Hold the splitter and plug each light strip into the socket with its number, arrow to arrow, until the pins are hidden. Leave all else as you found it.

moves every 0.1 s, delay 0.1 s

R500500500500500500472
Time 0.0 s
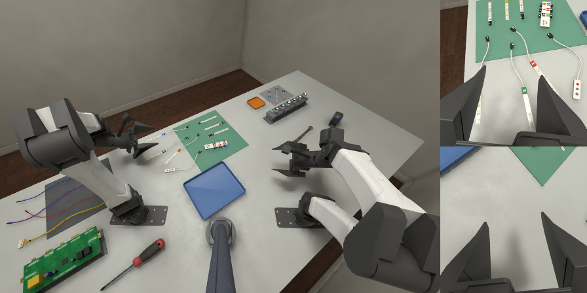C553 R553630341447571547510450586075 L432629370575552540533524409075

R496501501501496498500
R490503504504489495500
R483505508508480490500
R476505513513472487500
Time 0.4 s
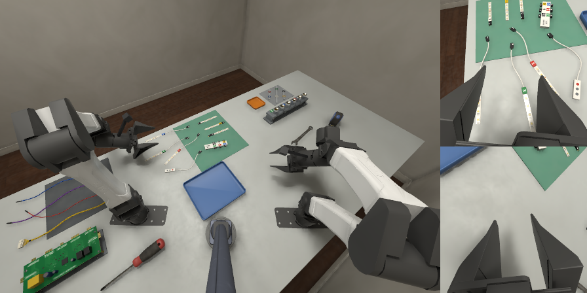C553 R549632341445572542496447585047 L432629370575552540533524409075

R470504517516465485500
R467505517518462484500
R466505516519460485500
R465506515520458486500
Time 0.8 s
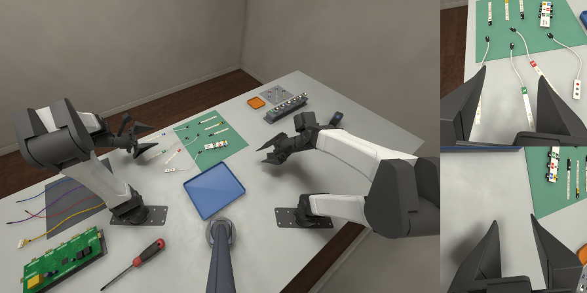C553 R536634348442575531448436556047 L432629370575552540533524409075

R467506515519458487500
R466506514519457487500
R466506514519458488500
R464508513519457489500
